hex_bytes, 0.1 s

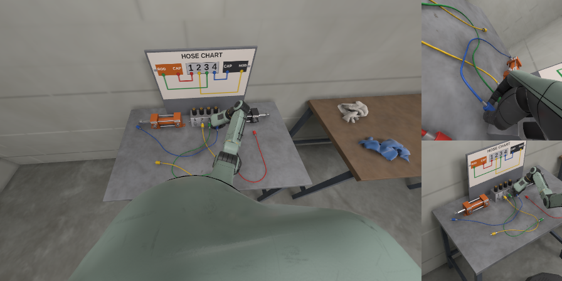R 43 777 605, -2 95 32, -100 0 -8, 6, tips 20 38 148, 21 73 150, 8 55 75, -13 52 67. Base. Head -20 57. Camera 831, 0 84 54, 100 0 0

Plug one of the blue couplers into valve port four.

7E1809802800800800FFF800800800800800800800800800800800800800800800800800
